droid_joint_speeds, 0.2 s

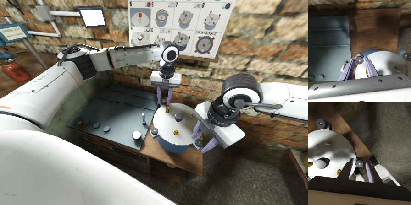R joints 98 25 -97 113 -85 84 129, 370 -59 168, 0 0 -100, -66 -75 0, 49. L joints 89 30 -87 84 89 -92 -113, 521 152 166, -1 0 -100, 23 -97 0, 39. Torso joints 317. Base. Head 25 46. Camera 143 34 567, 63 29 -72, 42 -91 0

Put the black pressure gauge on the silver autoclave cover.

[0.15, 0.10, 0.13, 0.00, 0.19, 0.15, -0.10, 0.39, 0.15, 0.08, 0.11, 0.14, 0.12, -0.20, 0.31, 0.70, 0.000, 0.000, 0.000, 0.00, 0.00, 0.00]
